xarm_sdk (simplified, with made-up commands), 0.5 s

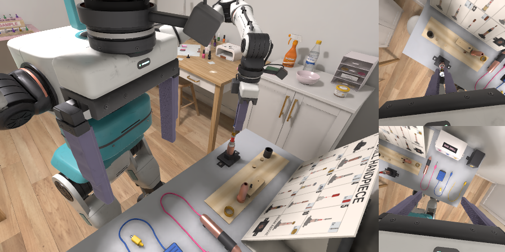R 388 -208 355, 0 0 -100, 0 -100 0, 128. L 416 213 166, 0 0 -100, 43 -90 0, 14. Base. Camera 556 -362 588, -39 69 -61, 85 52 4
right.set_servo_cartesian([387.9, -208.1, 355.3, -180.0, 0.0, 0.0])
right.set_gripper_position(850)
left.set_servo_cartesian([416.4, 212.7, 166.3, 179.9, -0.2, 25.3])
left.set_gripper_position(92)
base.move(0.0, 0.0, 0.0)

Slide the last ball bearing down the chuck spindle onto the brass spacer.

right.set_servo_cartesian([388.0, -208.0, 355.7, -180.0, 0.0, 0.0])
left.set_servo_cartesian([414.6, 211.7, 168.1, 179.9, -0.3, 25.3])
left.set_gripper_position(178)
